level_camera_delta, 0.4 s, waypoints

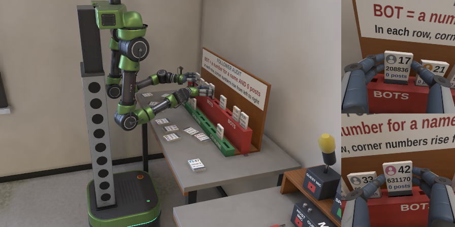R 253 633 1696, 96 0 26, 26 -1 -96, 53, tips 0 -34 145, 12 36 147, -12 36 146. L 187 630 1924, 95 0 30, 30 0 -95, 53, tips 0 35 145, 12 -35 146, -12 -35 147. Base. Camera 824, 1 43 90, 100 -1 0

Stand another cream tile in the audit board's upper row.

R500517500500500500485t500515497i500487498m500487498 L500513500500500500485t500486497i500514497m500513498 B500500500
